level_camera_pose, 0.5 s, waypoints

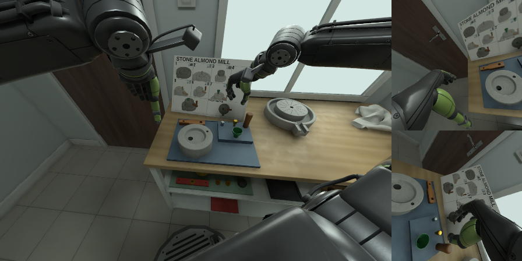R 162 273 444, 17 98 13, -61 0 79, 35, tips 15 21 125, 24 70 126, 6 72 125, -10 40 66, -21 39 60. L -117 213 307, 0 100 0, 36 0 -93, 96, tips 15 12 123, 21 -106 124, 4 -106 125, -13 -107 122, -28 -104 102. Base. Camera 478, 0 71 70, 100 0 0
R540568361517598513439500579035t500500500i500500500m500500500r500500500l500500500 L471553327500600500536500407096t500500500i500500500m500500500r500500500l500500500 B500500500

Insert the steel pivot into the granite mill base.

R533590370519597518433499574021t500508498i500497499m500495499r500500499l500500498
